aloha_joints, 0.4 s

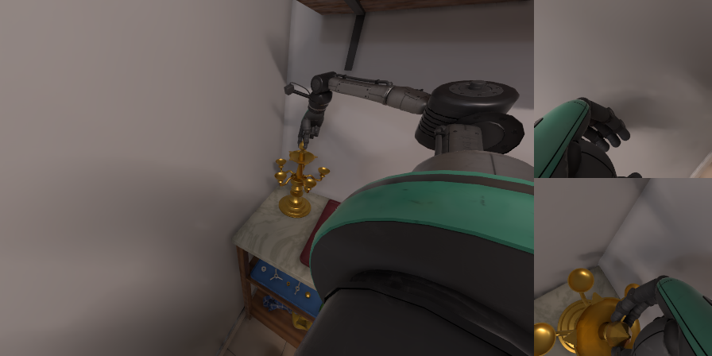R joints -4 104 3 75 97 -75 39, 410 -615 319, -15 31 -94, 61 -72 -34, 22, tips 9 28 123, 25 64 125, 7 67 125, -10 42 56, -22 41 51. L joints -41 12 0 132 3 -54 6, 269 230 -14, -3 4 -100, -100 5 4, 39, tips 15 -20 124, 21 -74 125, 4 -74 126, -12 -75 122, -28 -76 109. Torso joints 377. Base. Head -46 34. Camera 72 -63 603, 57 -59 -57, -72 -70 2
[-0.718, 0.207, 0.003, 2.302, 0.050, -0.949, 0.110, 0.41, 0.015, -0.020, 0.124, 0.021, -0.074, 0.125, 0.004, -0.074, 0.126, -0.012, -0.075, 0.122, -0.028, -0.076, 0.109, -0.072, 1.815, 0.055, 1.310, 1.689, -1.310, 0.688, 0.23, 0.009, 0.028, 0.123, 0.025, 0.064, 0.125, 0.007, 0.067, 0.125, -0.010, 0.042, 0.056, -0.022, 0.041, 0.051, 0.377, 0.000, 0.000, 0.000, -0.798, 0.595]

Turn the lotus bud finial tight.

[-0.721, 0.207, 0.003, 2.304, 0.049, -0.947, 0.110, 0.41, 0.015, -0.019, 0.124, 0.021, -0.074, 0.125, 0.004, -0.074, 0.125, -0.012, -0.075, 0.122, -0.027, -0.077, 0.109, -0.062, 1.816, 0.049, 1.309, 1.686, -1.320, 0.691, 0.24, 0.009, 0.027, 0.123, 0.025, 0.066, 0.125, 0.007, 0.068, 0.125, -0.010, 0.042, 0.056, -0.022, 0.041, 0.051, 0.378, 0.000, 0.000, 0.000, -0.798, 0.595]
